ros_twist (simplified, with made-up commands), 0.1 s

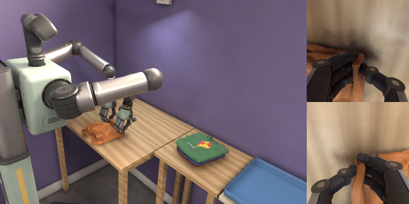R 448 -71 33, -15 8 -98, -99 -3 15, 6, tips 0 -10 142, 23 8 144, 0 14 146, -23 10 145. L 449 77 32, -16 -8 -98, 99 -1 -16, 6, tips 0 10 142, 23 -9 144, 0 -14 146, -23 -10 145. Base. Camera -255 -1026 788, 64 64 -43, 73 -68 6

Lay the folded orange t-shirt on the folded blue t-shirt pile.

right_twist: {linear: {x: -0.008, y: 0.007, z: 0.079}, angular: {x: 0.00, y: 0.00, z: 0.00}}
right_gripper: {position: 0.000}
right_thumb: {thumb_x: 0.000, thumb_y: 0.000, thumb_z: 0.000}
right_index: {index_x: 0.000, index_y: 0.000, index_z: 0.000}
right_middle: {middle_x: 0.000, middle_y: -0.014, middle_z: 0.000}
right_ring: {ring_x: 0.000, ring_y: 0.000, ring_z: 0.000}
left_twist: {linear: {x: 0.000, y: 0.004, z: 0.077}, angular: {x: 0.00, y: 0.00, z: 0.00}}
left_gripper: {position: 0.000}
left_thumb: {thumb_x: 0.000, thumb_y: 0.000, thumb_z: 0.000}
left_index: {index_x: 0.000, index_y: 0.000, index_z: 0.000}
left_middle: {middle_x: 0.000, middle_y: 0.011, middle_z: -0.009}
left_ring: {ring_x: 0.000, ring_y: 0.000, ring_z: 0.000}
cmd_vel: {linear: {x: 0.000, y: 0.000}, angular: {z: 0.00}}
